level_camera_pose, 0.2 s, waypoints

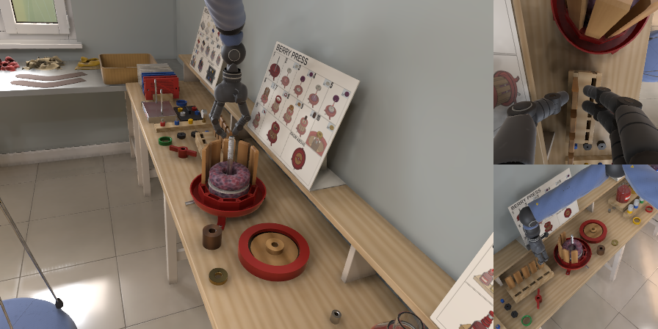R -20 513 1107, 0 100 0, -96 0 -29, 24, tips 0 -24 177, 15 22 178, -15 23 178. Base. Camera 1452, 4 50 86, 100 -8 0
R495628527500600500404500471024t500500500i500500500m500500500 B500500500

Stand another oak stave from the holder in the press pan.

R495628527500600500404500471014t500505500i500496500m500495500
